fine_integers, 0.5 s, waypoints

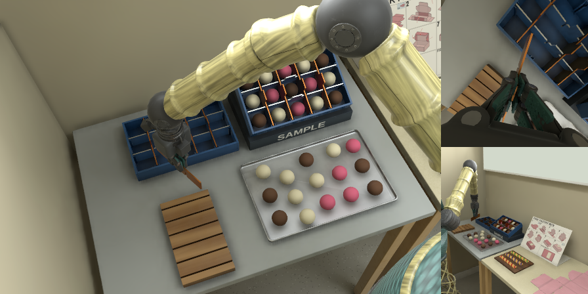R 772 32 1001, 4 0 -100, -1 -100 0, 2. Base. Camera 180 387 2100, 41 -35 -84, -72 -69 -6
77232,3200,100051,-31378,204,-571,226,0,0,0

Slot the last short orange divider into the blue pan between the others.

90478,-4418,98859,-30613,7490,-893,1,17,0,1
